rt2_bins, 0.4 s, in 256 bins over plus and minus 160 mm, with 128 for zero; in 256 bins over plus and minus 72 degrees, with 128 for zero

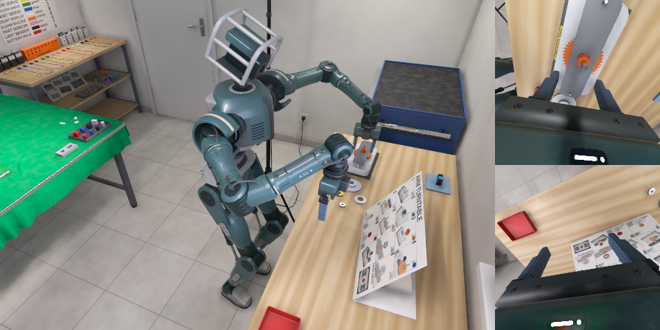R 487 -252 312, 0 0 -100, 0 100 0, 110. L 445 384 111, -1 0 -100, 99 15 -1, 67. Base. Camera 669 -993 1037, -42 67 -61, 86 51 -3

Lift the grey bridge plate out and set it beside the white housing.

0 128 128 128 128 128 128 0 127 150 126 128 128 120 99 128 128 128
